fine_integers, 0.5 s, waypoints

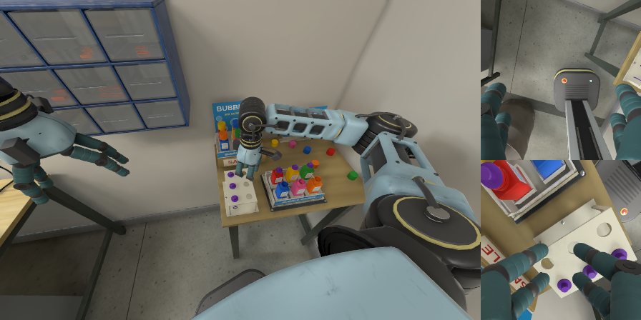R 402 -212 135, 0 0 -100, -63 77 0, 26, tips 19 -21 131, 19 21 131, -19 21 131, -19 -21 131. L 423 153 316, 0 0 -100, 0 -100 0, 112, tips 19 66 131, 19 -66 131, -19 -66 131, -19 66 131. Base. Camera 123 -36 576, 58 -30 -76, -46 -89 0
40203,-21231,13475,10565,-29544,55,2562,1859,-2076,13121,1857,2106,13120,-1857,2107,13079,-1857,-2096,13062,42283,15330,31578,-31392,-4,26,11170,1857,6610,13105,1857,-6606,13105,-1857,-6606,13105,-1857,6613,13102,0,0,0

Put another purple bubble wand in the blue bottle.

41612,-13606,12475,12176,-29028,47,2545,1859,-2082,13118,1857,2126,13113,-1857,2116,13073,-1857,-2106,13056,42279,15361,31568,-31406,-5,18,11170,1857,6610,13105,1857,-6606,13105,-1857,-6606,13105,-1857,6613,13102,-33,13,-6
